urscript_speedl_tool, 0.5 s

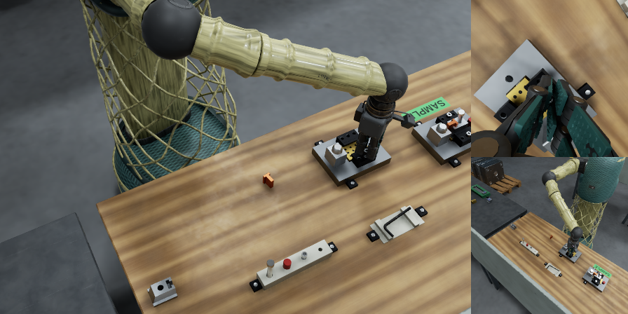R 330 1046 832, 1 100 0, -53 0 -85, 6. Base. Camera 1123, 0 79 61, 100 0 0

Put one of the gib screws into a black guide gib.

speedl(in_tool([0.000, -0.001, 0.016, -0.01, 0.00, 1.55]), a=5)
rq_move(255)
set_base([0.000, 0.000, 0.000])
